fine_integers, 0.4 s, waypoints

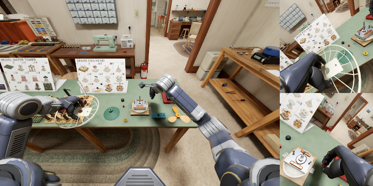R 549 -89 137, 0 7 -100, 100 1 0, 6, tips 16 35 124, 23 55 125, 6 57 125, -10 41 57, -21 40 52. L 383 309 195, 0 -6 -100, -100 0 0, 33, tips 15 -14 124, 16 -79 125, 6 -45 63, -10 -42 56, -22 -42 51. Base. Head 0 45. Camera 106 -8 610, 71 0 -70, 0 -100 -1
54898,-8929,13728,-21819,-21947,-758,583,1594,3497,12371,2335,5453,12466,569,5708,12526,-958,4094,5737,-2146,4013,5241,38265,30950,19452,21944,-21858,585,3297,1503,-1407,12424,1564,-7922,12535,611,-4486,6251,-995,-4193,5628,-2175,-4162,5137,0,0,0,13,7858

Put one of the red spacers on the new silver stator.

54421,-4234,13103,-21910,-21851,-738,0,1541,4431,12079,2277,5193,12434,551,5169,12310,-1057,4200,5622,-2103,3999,5245,38279,30954,19446,22006,-21930,564,1852,1596,-2828,12252,1644,-6419,12332,611,-4488,6243,-1040,-4144,5680,-2128,-4118,5169,36,19,-2,-7,7859
